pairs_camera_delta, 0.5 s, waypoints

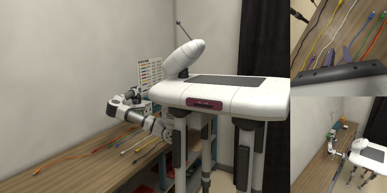R -44 176 1490, 12 98 -18, -99 10 -12, 26. Base. Camera 668, -7 -96 -26

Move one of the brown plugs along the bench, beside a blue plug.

position x=+77 y=-11 z=+47 rotation rx=+2.6 ry=+31.5 rz=+7.8 | base forward=+0 left=+0 turn_left=+0.0
